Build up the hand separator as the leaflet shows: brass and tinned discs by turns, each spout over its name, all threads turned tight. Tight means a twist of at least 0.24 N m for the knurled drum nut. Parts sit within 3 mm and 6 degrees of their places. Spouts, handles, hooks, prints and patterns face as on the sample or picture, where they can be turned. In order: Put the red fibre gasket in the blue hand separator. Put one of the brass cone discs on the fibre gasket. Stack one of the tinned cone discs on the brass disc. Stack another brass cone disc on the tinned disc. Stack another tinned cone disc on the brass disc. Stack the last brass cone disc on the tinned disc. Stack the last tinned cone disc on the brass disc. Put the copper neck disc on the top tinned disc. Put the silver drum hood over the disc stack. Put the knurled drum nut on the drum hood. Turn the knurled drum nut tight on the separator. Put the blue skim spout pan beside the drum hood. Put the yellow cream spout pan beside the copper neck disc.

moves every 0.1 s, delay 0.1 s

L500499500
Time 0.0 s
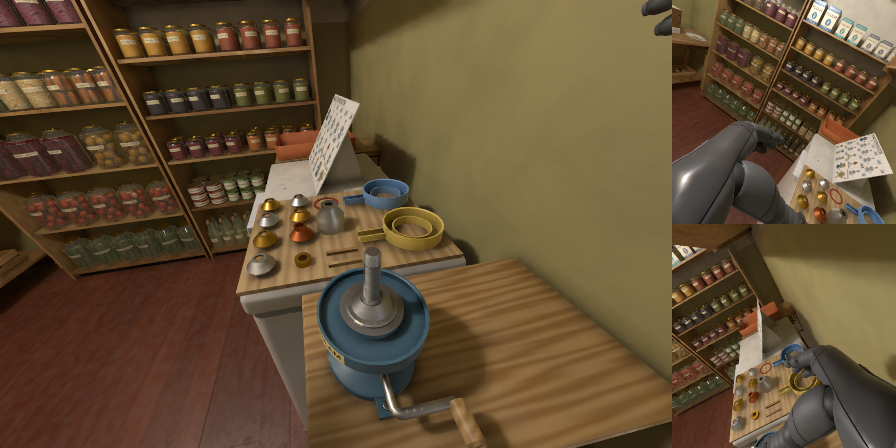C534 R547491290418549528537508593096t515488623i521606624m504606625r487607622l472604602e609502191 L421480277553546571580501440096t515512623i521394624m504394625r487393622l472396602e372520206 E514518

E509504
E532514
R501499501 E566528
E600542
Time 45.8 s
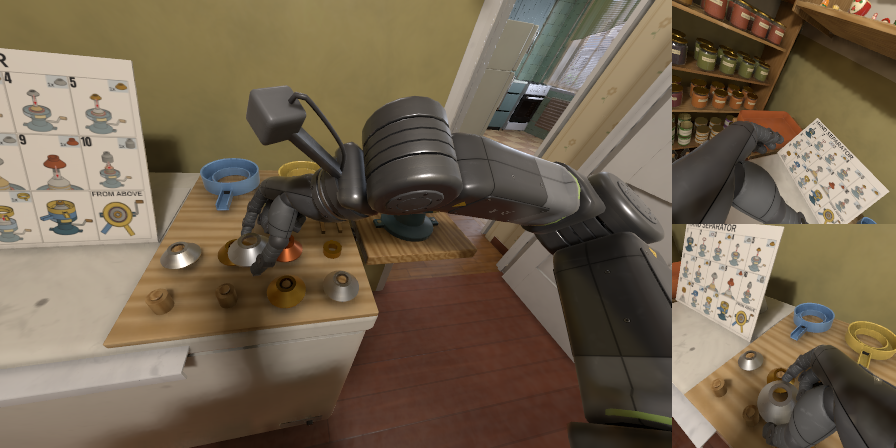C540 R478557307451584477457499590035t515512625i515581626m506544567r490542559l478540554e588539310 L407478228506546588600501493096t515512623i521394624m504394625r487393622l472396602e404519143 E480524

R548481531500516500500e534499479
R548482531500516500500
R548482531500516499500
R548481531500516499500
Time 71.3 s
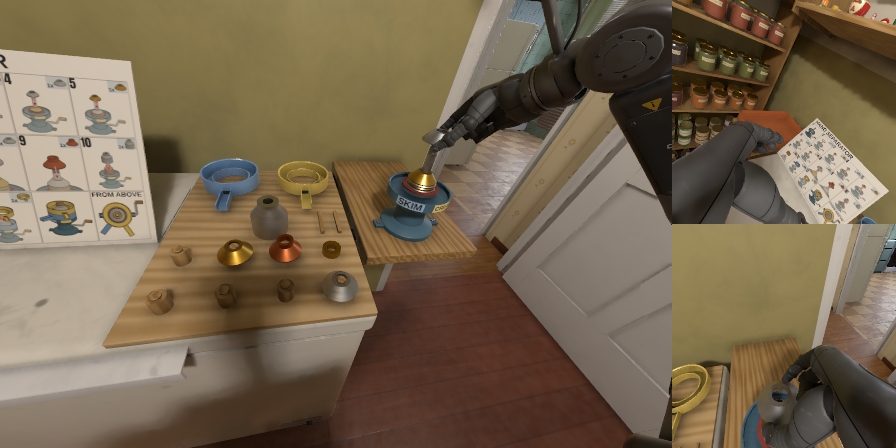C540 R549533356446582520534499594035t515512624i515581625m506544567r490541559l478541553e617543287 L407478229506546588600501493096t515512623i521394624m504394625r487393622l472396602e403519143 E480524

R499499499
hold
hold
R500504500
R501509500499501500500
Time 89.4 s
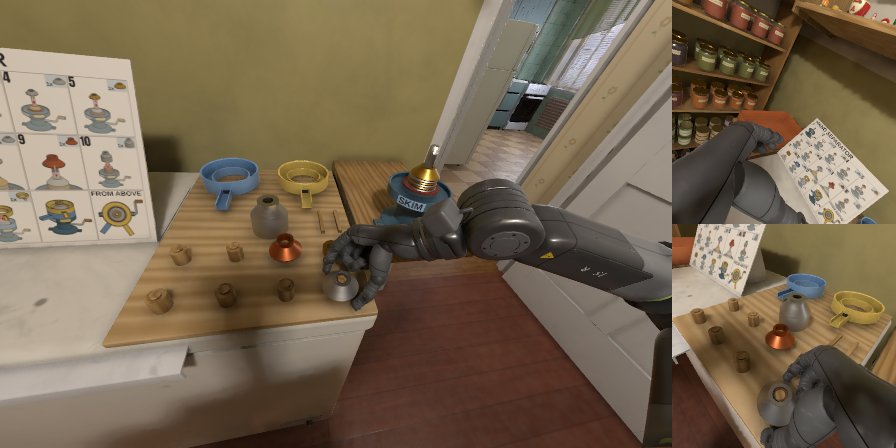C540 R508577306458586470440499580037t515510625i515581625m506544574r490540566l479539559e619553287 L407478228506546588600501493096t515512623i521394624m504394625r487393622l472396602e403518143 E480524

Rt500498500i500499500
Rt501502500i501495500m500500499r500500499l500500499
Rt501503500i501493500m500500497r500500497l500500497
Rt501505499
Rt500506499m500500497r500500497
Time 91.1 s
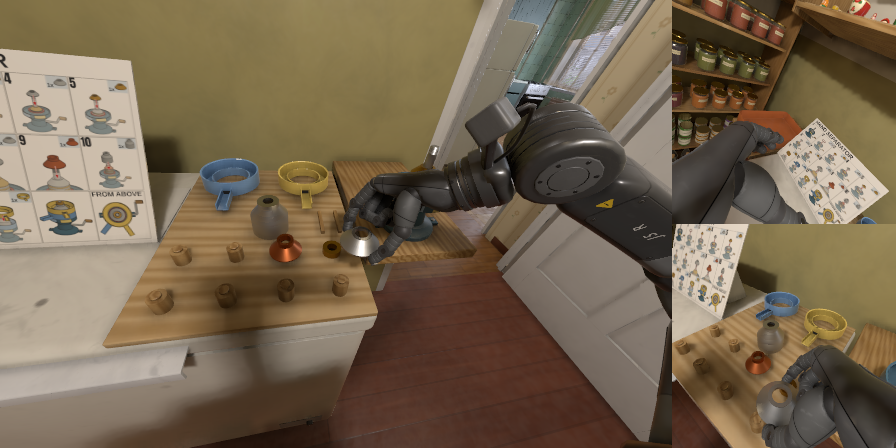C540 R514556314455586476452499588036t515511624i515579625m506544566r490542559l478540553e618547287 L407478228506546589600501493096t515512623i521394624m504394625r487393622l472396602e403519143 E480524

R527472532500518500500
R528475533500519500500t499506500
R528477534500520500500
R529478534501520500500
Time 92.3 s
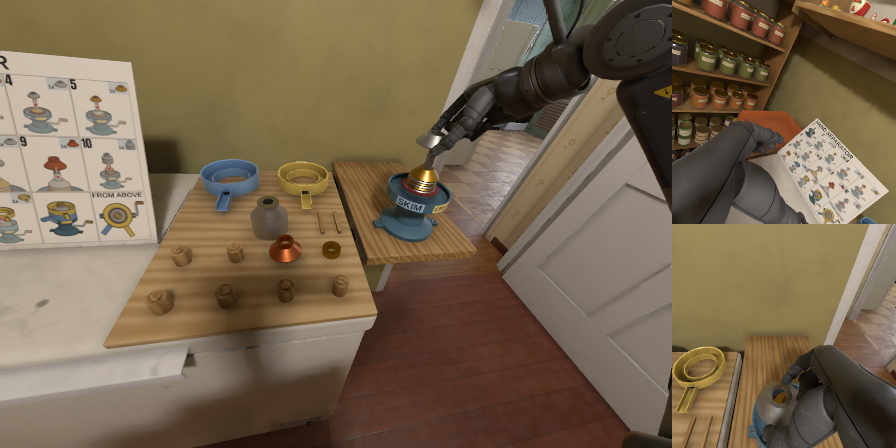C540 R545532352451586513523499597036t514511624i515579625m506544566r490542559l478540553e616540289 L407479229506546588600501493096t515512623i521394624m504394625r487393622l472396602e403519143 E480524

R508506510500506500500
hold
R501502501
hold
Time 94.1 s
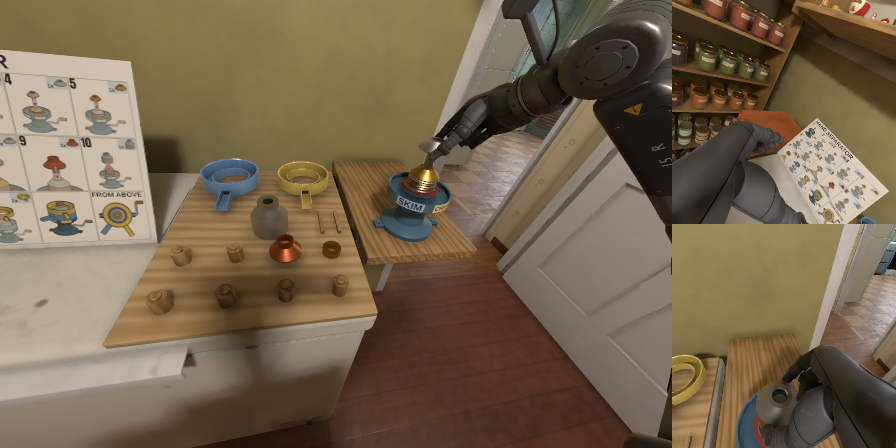C540 R549538357451585517533500595036t516510624i515579625m506544566r490542559l478540553e617543288 L407478229506546588600501493096t515512623i521394624m504394625r487393622l472396602e403519143 E480524

R499520500
R500521500
R500518500
R500512499
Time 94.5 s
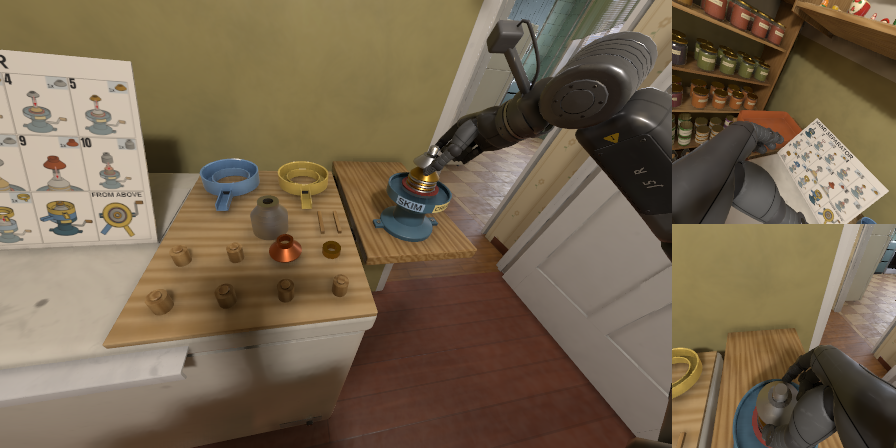C540 R549546357451585517533500595036t515511625i515579625m506544566r490542559l478540553e619546285 L407478229506546588600501493096t515512623i521394624m504394625r487393622l472396602e403519143 E480524

R500506499
hold
hold
hold
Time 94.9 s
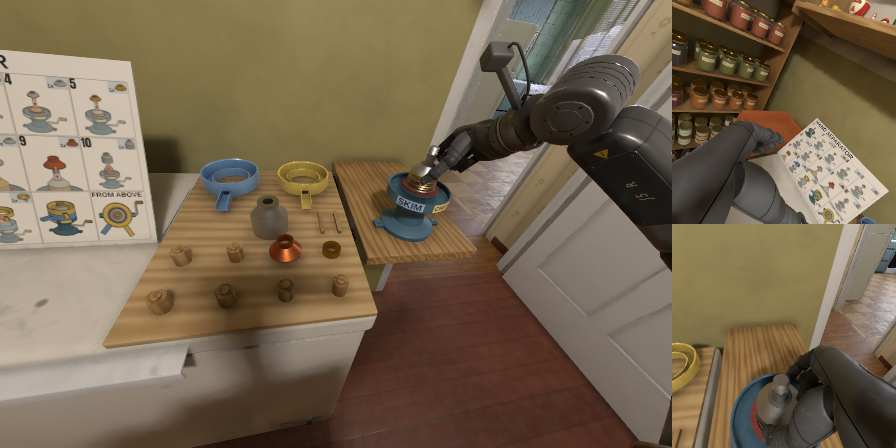C540 R549549357451585517533500595037t515509625i515579625m506544566r490542559l478540553e621547284 L407478229506546588600501493096t515512623i521394624m504394625r487393622l472396602e403519143 E480524

Rt500503500i500497500
R499500500t500499500i500499500
Ri500501500
R500499500t500498500i500502500
R500496500t500498500i500503500
R500494500t500497500i500503500
R499490500t500493500i500509500m500500503r500500502l500500502
R500485499t500495500m500500505r500500503l501499504
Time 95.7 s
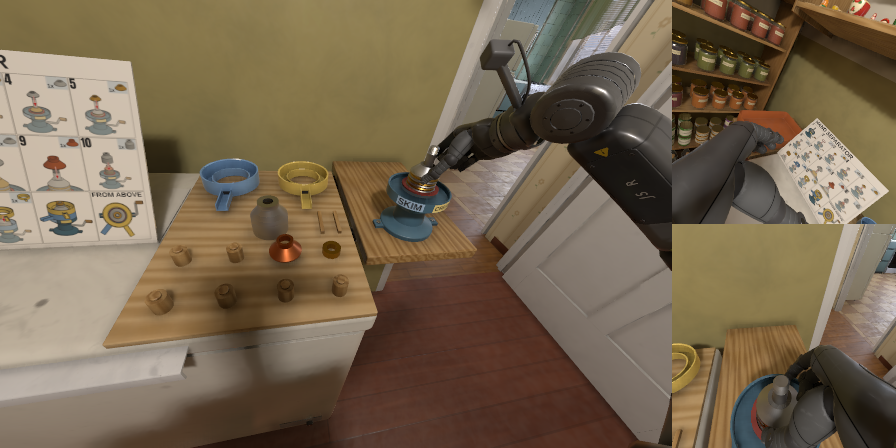C540 R549548357451585517533500595040t514508625i515582625m506544566r490542559l478540553e620547285 L407478229506546588600501493096t515512623i521394624m504394625r487393622l472396602e403519143 E480524

R499473499t500497500m500500506r500501503
R497463498t501500500m500500505r500500502l501499503
R492463496r500500502l500500502
R486470492l500500502
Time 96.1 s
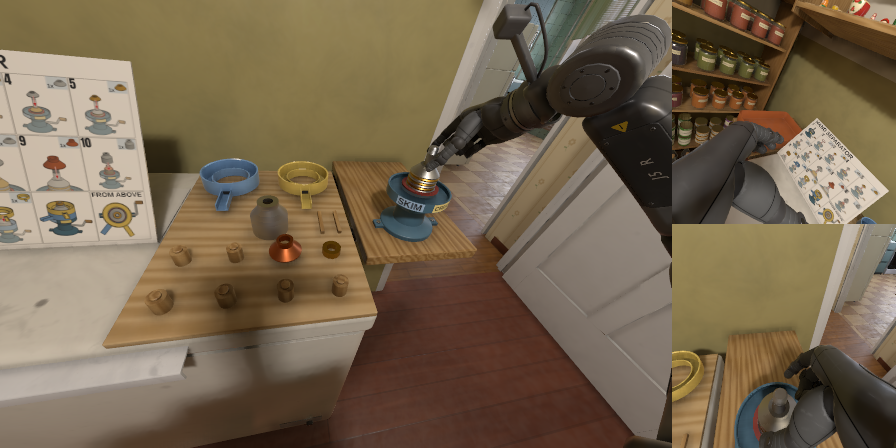C540 R549539357451585517533500595049t515503625i515590625m506544573r490542563l479539557e617544288 L407478229506546588600501493096t515512623i521394624m504394625r487393622l472396602e403519143 E480524

R477485488500499501500r500500502e489487508
R469497484501498501500r500499501
R462511480r500499501
R457519478501497500500r500499501
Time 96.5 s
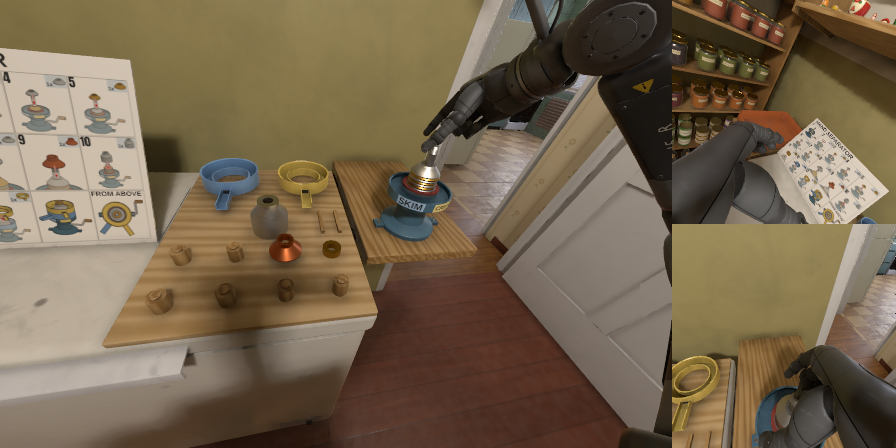C540 R539532351450585517531499595049t515503625i515590625m506544574r490541565l479539559e612538292 L407478228506546588600501493096t515512623i521394624m504394625r487393622l472396602e403518143 E480524

R455525477500497500500
R454526476500497501500
R454525476500497501500
R454526476500497501500e479495516
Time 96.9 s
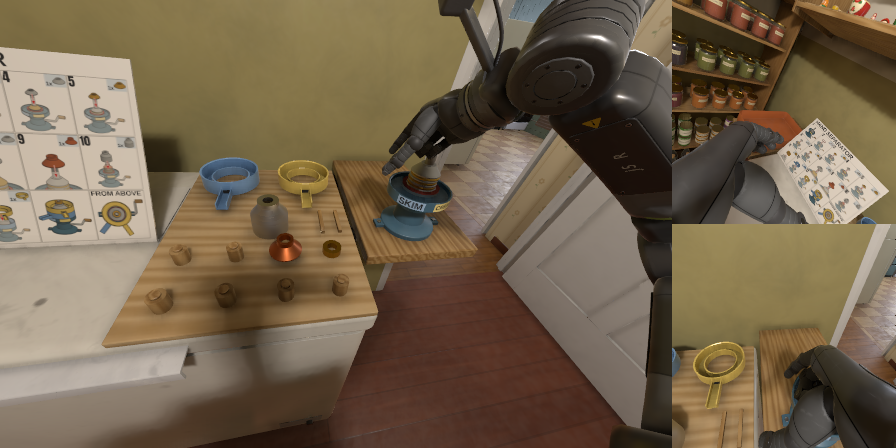C540 R522542342449585516528499596049t515503625i515590625m506544574r490540566l479539559e607538297 L407478228506546588600501493096t515512623i521394624m504394625r487393622l472396602e404518143 E480524

R454526476500497501500
R455525476
R455525476500497500500
R455525476500497500500
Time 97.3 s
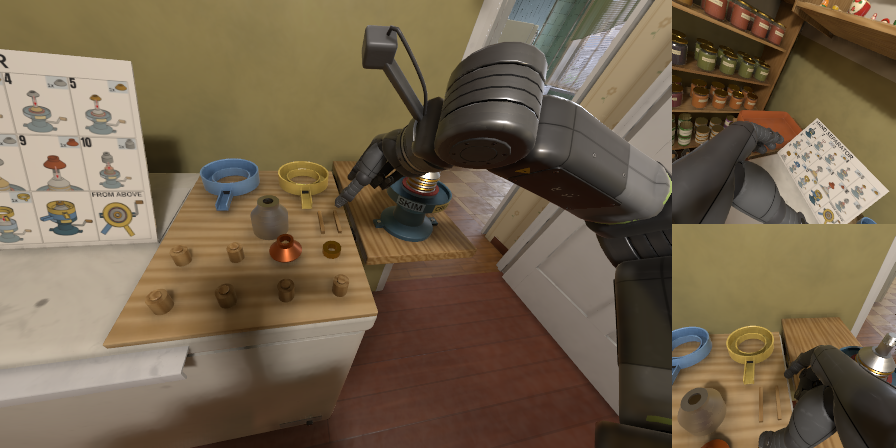C540 R504552334448584514525499597049t515503625i515590625m506544574r490540566l479539559e596537305 L407478229506546588600501493096t515512623i521394624m504394625r487393622l472396602e403519143 E480524

R456524477500497501500
R461522479500498501500
R470517484
R480511489501499500500e480496507
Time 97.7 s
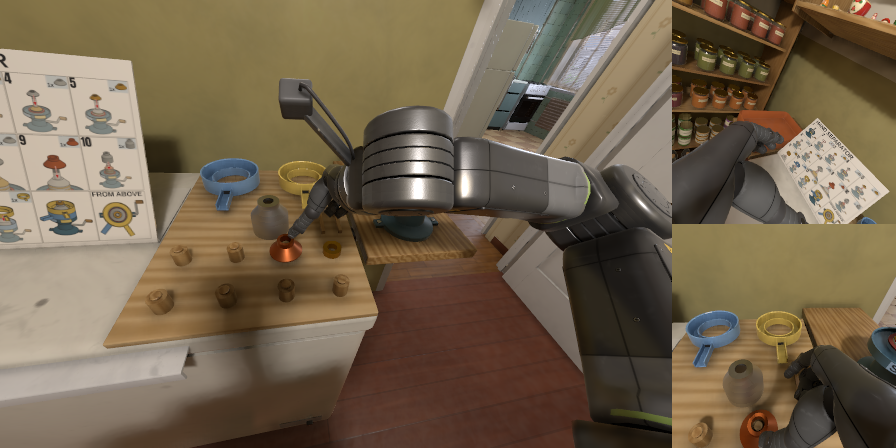C540 R489561326447584513522499598049t515503625i515590625m506544574r490540566l479539559e585537310 L407478228506546588600501493096t515512623i521394624m504394625r487393622l472396602e404519143 E480524

R490505494e491496503
Re497499501
hold
hold
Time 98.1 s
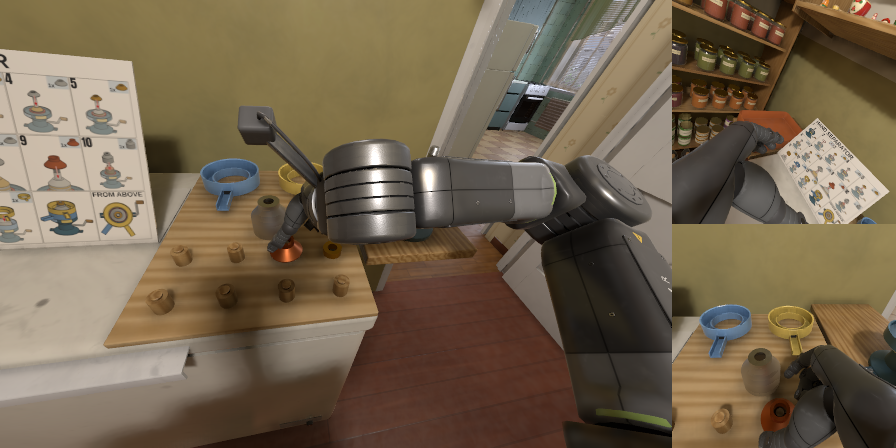C540 R483564323447584513521498598049t515503625i515590625m506544574r490540566l479539559e579536313 L407479229506546588600501493096t515512623i521394624m504394625r487393622l472396602e404519143 E480524

hold
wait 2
R502499500
hold
hold
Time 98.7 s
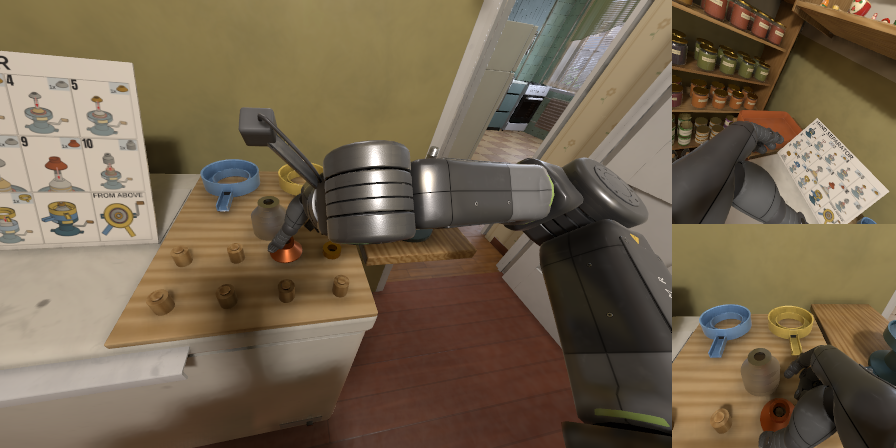C540 R484564323447584513521498598049t515503625i515590625m506544574r490540566l479539559e579537313 L407479229506546588600501493096t515512623i521394624m504394625r487393622l472396602e403519143 E480524

hold
R501503499t500502500i501497500
R501507499499499500500t500507500i501495500
R501512500t500510500i500495500
R501514500t500504500i500495500
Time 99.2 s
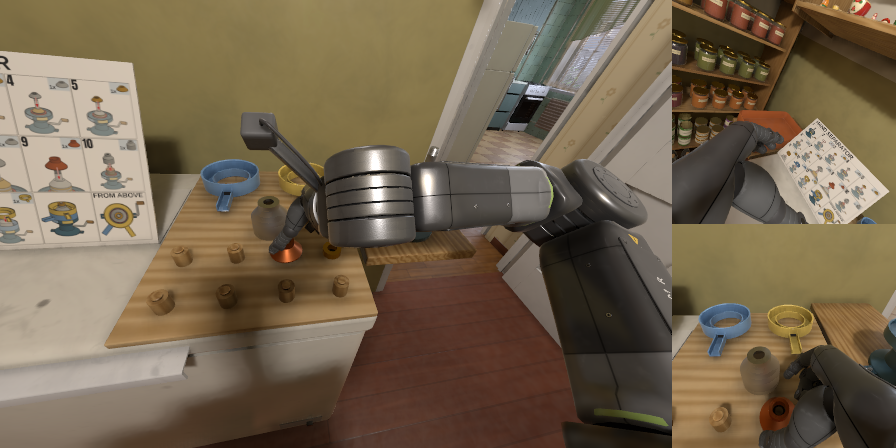C540 R484565323447584512521498598045t515505625i515587625m506544574r490540566l479539559e579537313 L407479229506546588600501493096t515512623i521394624m504394625r487393622l472396602e403519143 E480524

R501514500t500503500i500495500
R501511499t500499500i500498500
Rt500505500i500495500m500500498r500500498l500500499
Rt500502500i500499500m500500501r500500501l501500500
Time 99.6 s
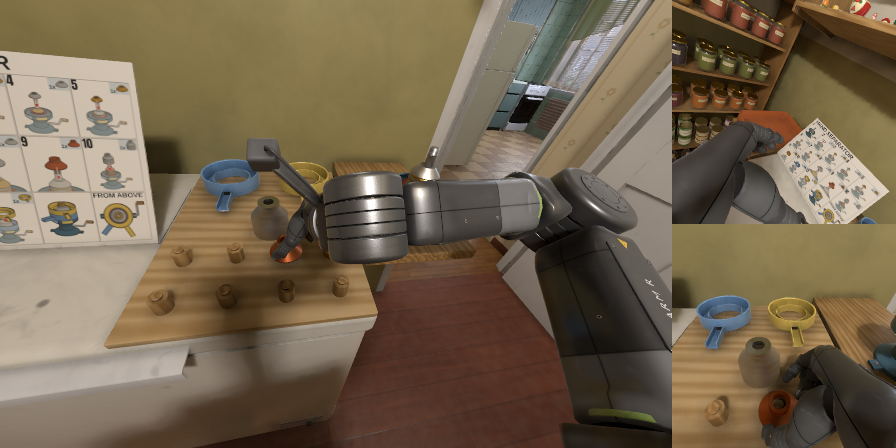C540 R484571323447584512520499598037t515511625i515582625m506544574r490540566l479539559e579540313 L407479229506546588600501493096t515512623i521394624m504394625r487393622l472396602e403519143 E480524

Rt500503500i500495500m500500499r500499500
Rt499500500i500501500m500500501r500500501l500500501
hold
Rt500504500i500495500
R500500500t500510500i500489500
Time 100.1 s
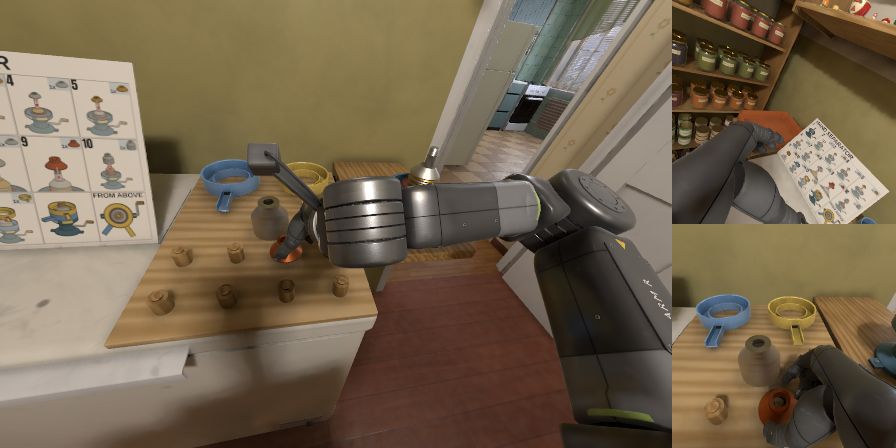C540 R484571323447584512520499598033t515514625i515580625m506544574r490540566l478539560e579541313 L407479229506546588600501493096t515512623i521394624m504394625r487393622l472396602e403519143 E480524

Rt500512500i500488500
Rt500511500i500488500
R501499500t500510500i500495500
Rt500504500i500497500
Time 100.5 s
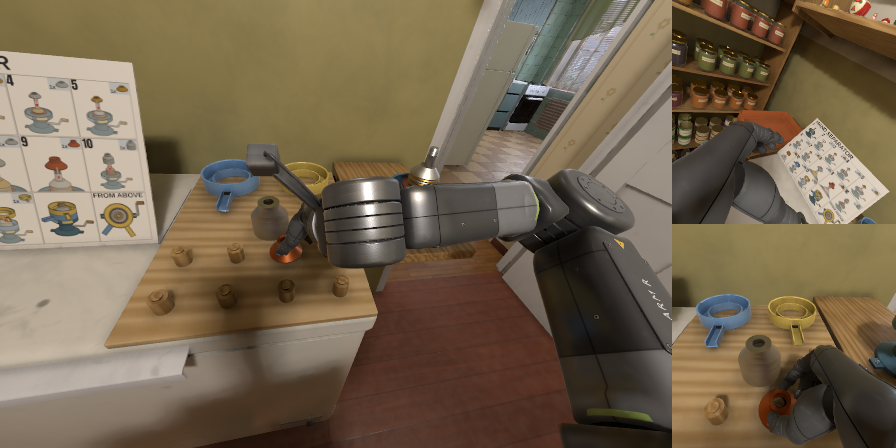C540 R484571323447584512520499598015t515525625i515567626m506544574r490540566l478539560e579541313 L407479229506546588600501493096t515512623i521394624m504394625r487393622l472396602e403519143 E480524

Rt500503499i500495499
Rt501506497i501490497m500500498r500500498l501500498
Rt501510497i502487496m500500497r500500497
Rt501511497m500500497l501500497
Rt501513497m500500497r500500497
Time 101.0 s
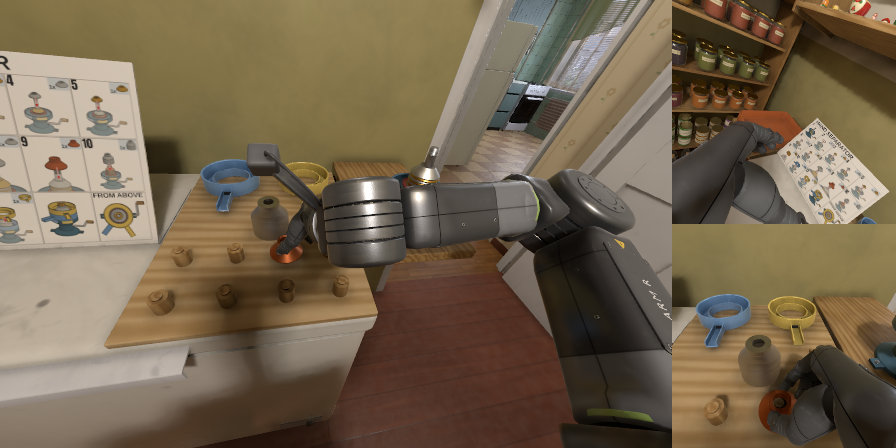C540 R484572323447584512520499598013t515526624i515565625m506544572r490540564l479539558e579541313 L407479229506546588600501493096t515512623i521394624m504394625r487393622l472396602e403519143 E480524

Rm500500497r500500497l501500497
Rm500500497
Rm500500497r500500497l500500498
Rm500500497l500500498
R501497500
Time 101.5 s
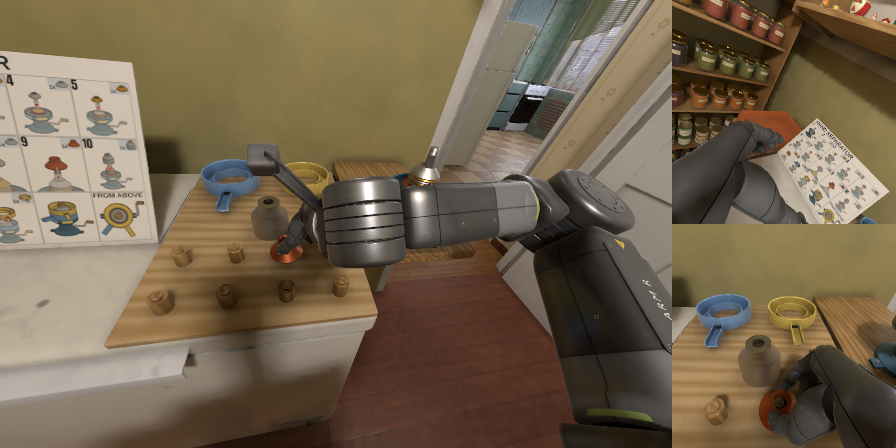C540 R484572323447584512520499598013t514526624i516565625m507544568r490540560l479539555e579541313 L407479229506546588600501493096t515512623i521394624m504394625r487393622l472396602e403519143 E480524

R503491500t502512497m500500497r500501497l500501498
R506484502
R515475507500501501500
R525469512m500501498r500501499l500501499
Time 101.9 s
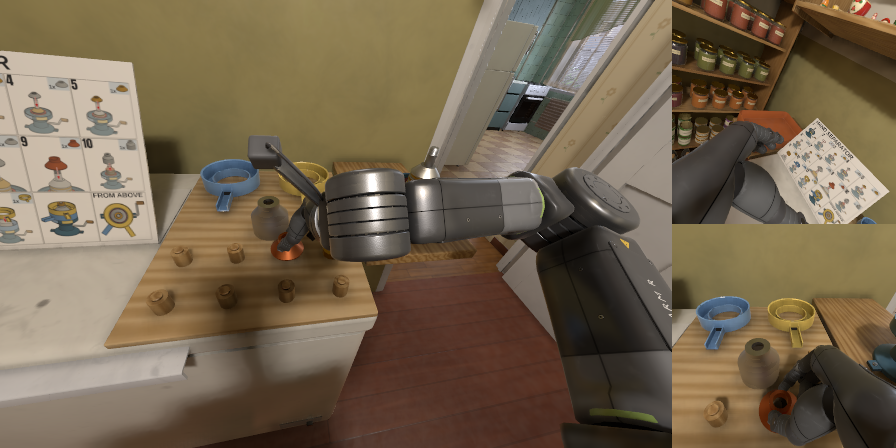C540 R484569323447584512520499598013t515526624i516565625m507544564r490541557l479540552e580540313 L407479229506546588600501493096t515512623i521394624m504394625r487393622l472396602e403519143 E480524

R534466516500502500500
R539466519500502500500
R542468520500503500500r499501499l500501499
R543469522499503500500e534498480
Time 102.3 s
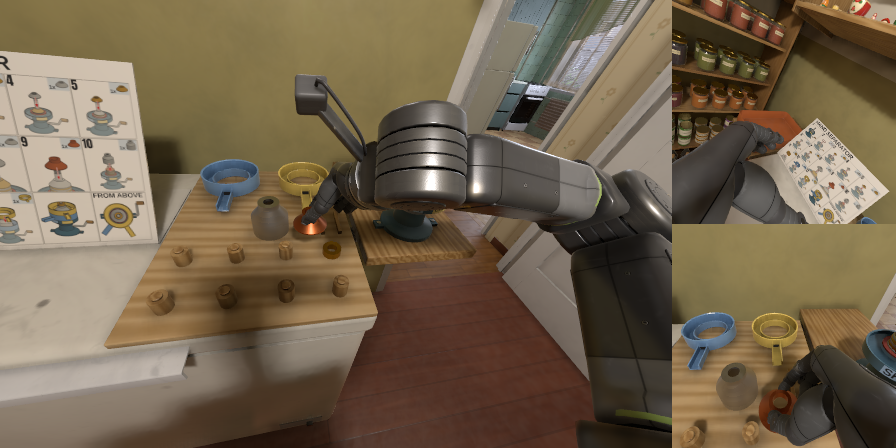C540 R495557329447584513522499597013t515526624i516565625m507545562r490542557l478541551e591537308 L407479229506546588600501493096t515512623i521394624m504394625r487393622l472396602e403519143 E480524

R545470522499503500500e531498479
R545469523500503500500
R546469523500503500500
R546470523500503500500
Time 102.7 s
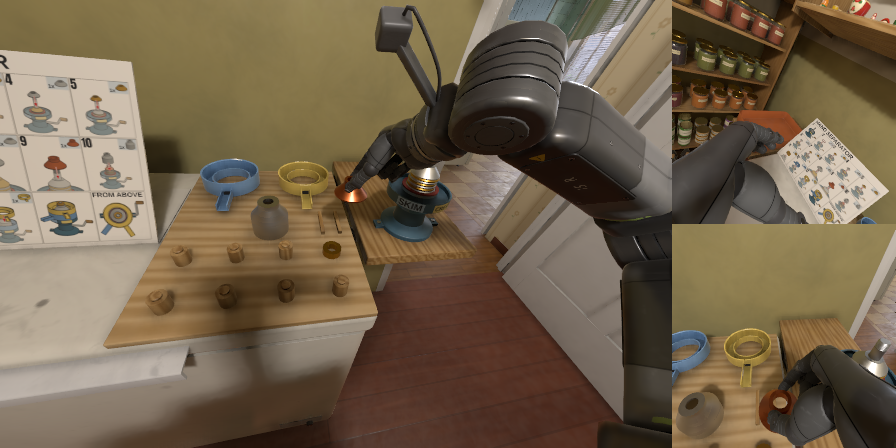C540 R515544339447584515527500596013t515526624i516565625m507545562r490542556l478542551e605537298 L407479229506546589600501493096t515512623i521394624m504394625r487393622l472396602e403519143 E480524

R546471523500503500500
R545472523500503500500
R544473523500503500500
R542475521500503500500
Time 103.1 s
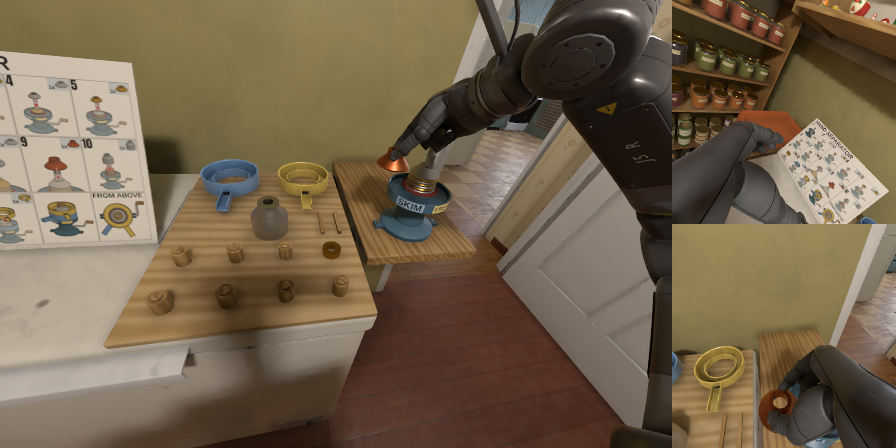C540 R530534347448584516530501596013t515526624i516565625m507545562r490542556l478542551e610538294 L407479229506546588600501493096t515512623i521394624m504394625r487393622l472396602e403519143 E480524

R539481519500503499500
R534487517
R525497513500502500500
R514503507
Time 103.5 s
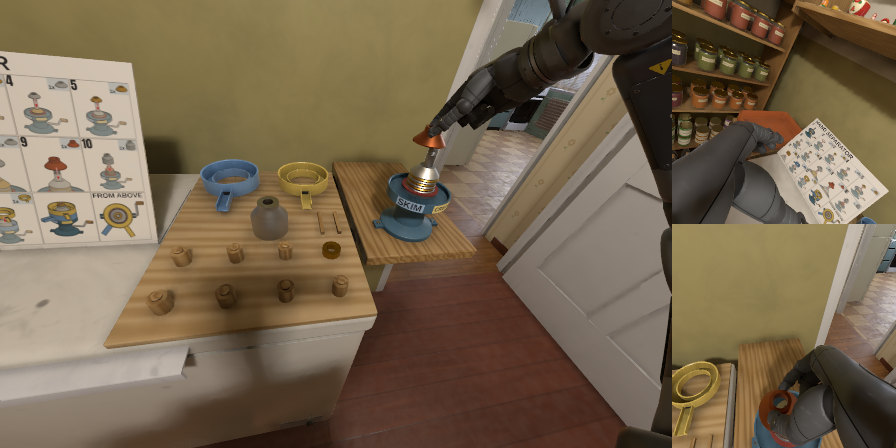C540 R545527355449584517533501594013t515526624i516565625m507545562r490542556l478542551e613538292 L407479229506546588600501493096t515512623i521394624m504394625r487393622l472396602e403519143 E480524

R506505503
hold
hold
hold
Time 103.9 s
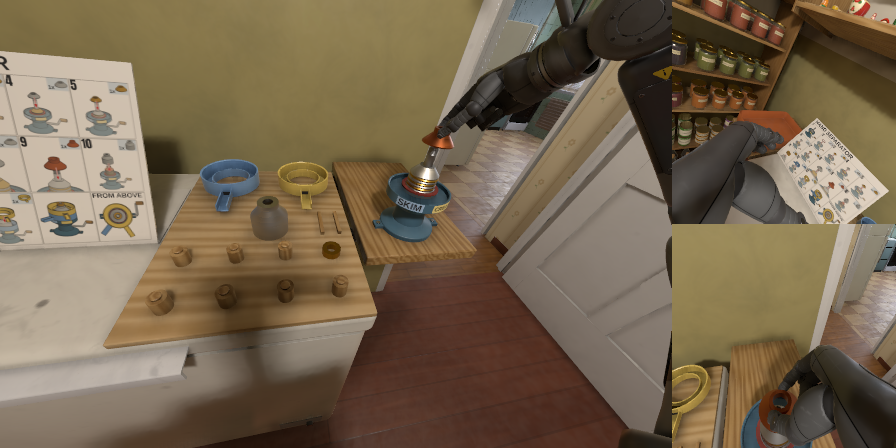C540 R549528357449584517534501594013t515526624i516565625m507545562r490542556l478542551e614540290 L407479229506546588600501493096t515512623i521394624m504394625r487393622l472396602e403519143 E480524

R499499499
hold
R498499499
R498499499
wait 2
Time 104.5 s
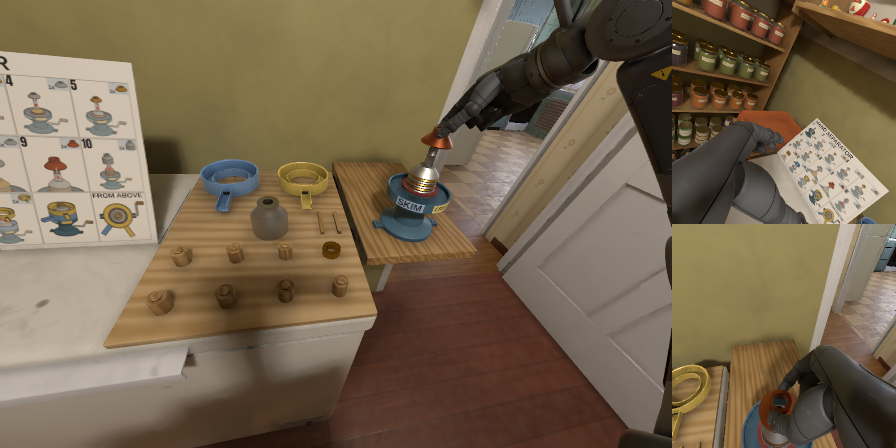C540 R549528357449584518534501594013t515526624i516565625m507545562r490542556l478542551e614540290 L407479229506546588600501493096t515512623i521394624m504394625r487393622l472396602e403519143 E480524

hold
R499504499500500499500e502499497
R499510499501500498500
R500515500
R500516500
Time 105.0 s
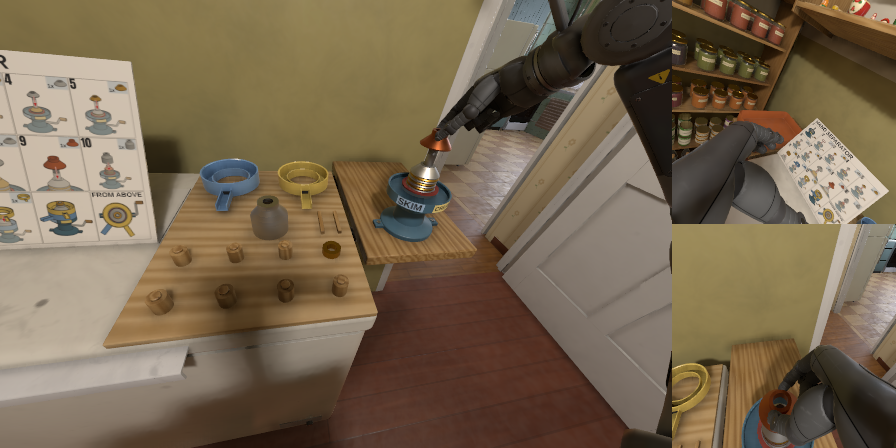C540 R549531357450585518534500594013t515526624i516565625m507545562r490542556l478542551e616540289 L407478229506546588600501493096t515512623i521394624m504394625r487393622l472396602e403519143 E480524

R500520500
R500523499
R500520499
R500515499
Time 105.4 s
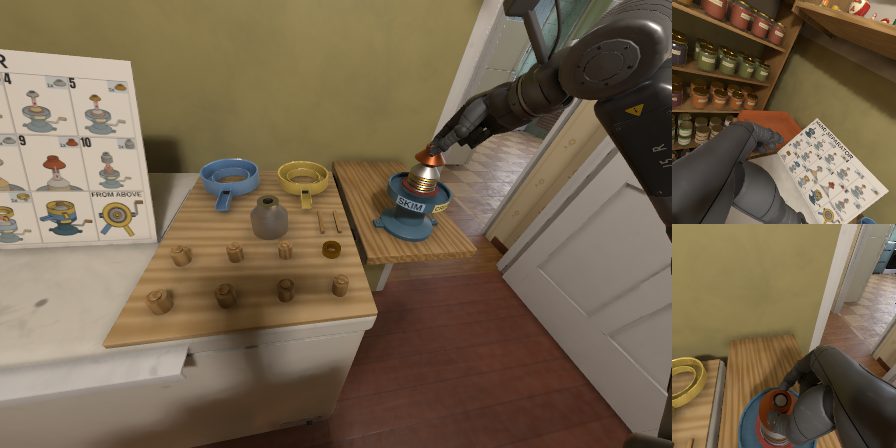C540 R549539357450585518534500594013t515526624i516565625m507545562r490542556l478542551e618544287 L407478228506546588600501493096t515512623i521394624m504394625r487393622l472396602e403519143 E480524

R500507500
hold
hold
hold
